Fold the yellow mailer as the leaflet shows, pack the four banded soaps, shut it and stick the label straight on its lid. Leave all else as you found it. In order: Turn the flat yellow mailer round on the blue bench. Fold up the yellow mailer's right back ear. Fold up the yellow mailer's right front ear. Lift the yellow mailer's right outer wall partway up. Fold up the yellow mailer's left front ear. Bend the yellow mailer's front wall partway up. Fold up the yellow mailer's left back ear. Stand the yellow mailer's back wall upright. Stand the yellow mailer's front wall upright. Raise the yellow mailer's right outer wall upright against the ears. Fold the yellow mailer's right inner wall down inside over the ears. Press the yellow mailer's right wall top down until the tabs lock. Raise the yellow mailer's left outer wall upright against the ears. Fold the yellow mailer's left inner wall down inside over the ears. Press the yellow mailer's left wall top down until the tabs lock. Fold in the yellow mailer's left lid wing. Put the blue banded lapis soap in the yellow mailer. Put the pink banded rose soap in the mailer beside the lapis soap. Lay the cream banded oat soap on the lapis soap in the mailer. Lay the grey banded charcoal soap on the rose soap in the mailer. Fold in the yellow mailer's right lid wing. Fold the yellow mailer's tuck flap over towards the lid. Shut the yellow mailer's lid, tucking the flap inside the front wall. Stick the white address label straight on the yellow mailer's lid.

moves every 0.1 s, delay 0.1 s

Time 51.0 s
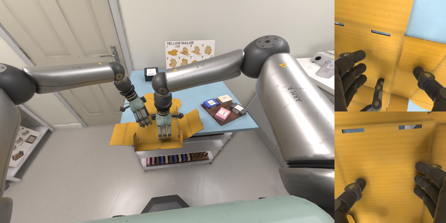C547 R500635338499600500509500400079t500450645i523548646m500548646r477548646e565532323 L475627356540590483491522597082t500551645i523451647m500451647r477451647e408539305 E494547

L492469512504498489500t500518499i500489500m500489500r500489500
Rm500501501 L487474510503497485500t500515499i500489500m500488500r500488500
L485482508501495483500i500488500m500488500r500488500
Ri500498501 L487490505500494483500t500508500i500488500m500489500r500488500
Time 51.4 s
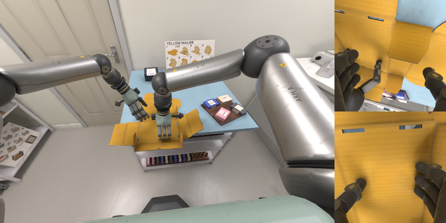C547 R500635338499600499509500400079t500451645i523547646m500548646r477548646e566532323 L471616361558581489491520598112t500567645i523438647m500438647r477438647e397540299 E494547

L489498502498493484500t500506501m500489499r500489499
L490502500497492485500t500507501i500492500
L492506498497493487500t500505500r500496500
L493507497497494489500m500498500
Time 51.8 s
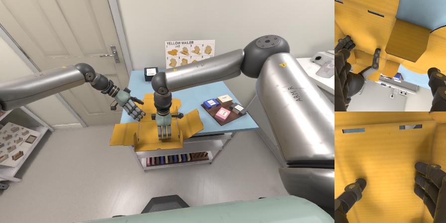C547 R500635338500600499509499400079t500451645i523547647m500548647r477548647e565532323 L467615361573568493486525596126t500574645i523427647m500427646r477427646e389548294 E494547

R502510498501500500500m500500501 L496507497498496492500
L498507498499497495500
L500507498499498497500
L500507498499499498500
